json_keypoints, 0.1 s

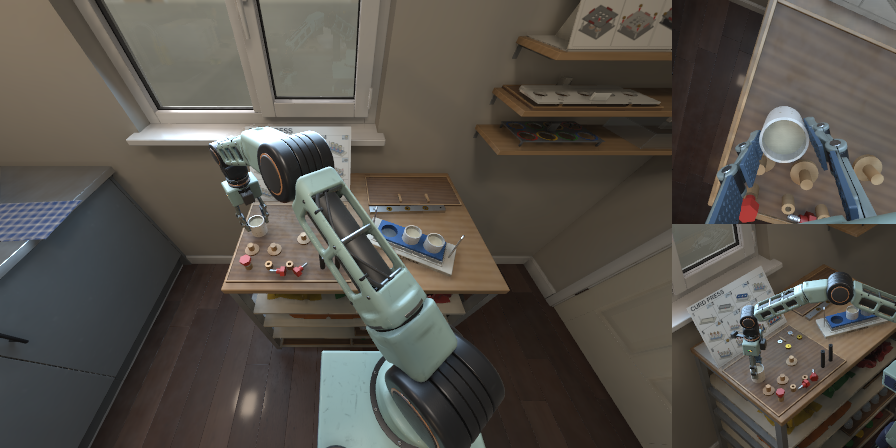R 530 427 958, 1 0 -100, 59 -81 0, 57. Base. Camera -2 136 1561, 65 0 -76, 1 -100 0
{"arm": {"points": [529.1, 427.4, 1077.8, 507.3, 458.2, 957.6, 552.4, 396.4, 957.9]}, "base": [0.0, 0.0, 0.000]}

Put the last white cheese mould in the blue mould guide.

{"arm": {"points": [527.8, 383.4, 1099.8, 507.9, 411.1, 979.7, 548.4, 355.5, 979.8]}, "base": [-0.1, 0.0, 0.000]}
